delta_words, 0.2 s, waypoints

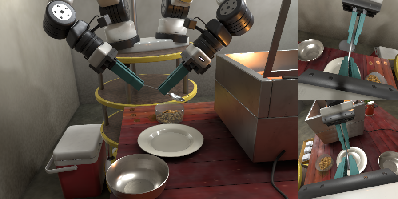R -42 196 651, 72 69 1, 0 1 -100, 10. L 30 215 652, -72 70 0, 0 0 100, 5. Camera 392, -2 35 94, 100 6 0

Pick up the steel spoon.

R right 0 close 10 L down 1 open 21
